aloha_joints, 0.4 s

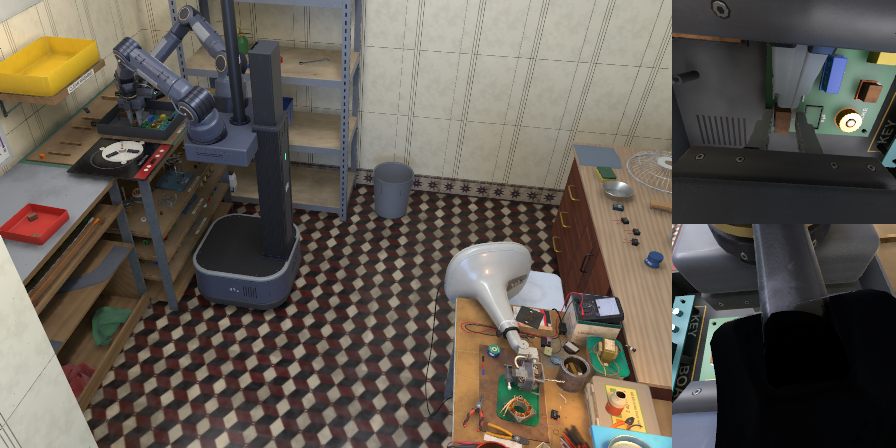R joints 30 59 25 89 7 43 -111, 506 -117 62, -1 73 -69, 100 1 1, 0. L joints -25 71 7 71 -31 52 -40, 507 -76 44, 0 0 -100, -100 0 0, 29. Torso joints 560. Base. Camera -837 2081 1316, 14 -77 -62, -98 -19 1
[-0.428, 1.240, 0.125, 1.246, -0.549, 0.909, -0.691, 0.26, 0.521, 1.024, 0.434, 1.553, 0.115, 0.743, -1.934, 0.00, 0.560, 0.000, 0.000, 0.000]

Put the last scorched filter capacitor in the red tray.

[-0.429, 1.239, 0.127, 1.243, -0.547, 0.915, -0.692, 0.00, 0.509, 1.041, 0.412, 1.548, 0.100, 0.720, -1.925, 0.00, 0.559, 0.000, 0.000, 0.000]
